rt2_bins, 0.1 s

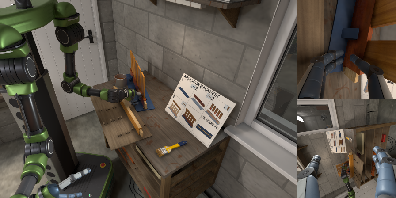R 402 -459 218, 65 67 -35, -29 -21 -93, 126, tips 0 -75 146, 12 74 147, -12 74 147. L 443 310 58, 35 53 -77, 67 43 60, 14, tips 0 17 146, 12 -15 146, -12 -15 147. Base. Camera 712 -810 901, -14 80 -59, 99 17 0

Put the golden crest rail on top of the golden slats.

0 128 128 128 128 128 128 0 128 128 128 128 128 128 128 128 128 135 130 128 128 128 131 227 128 128 128 128 128 128 128 128 128 128 128 128
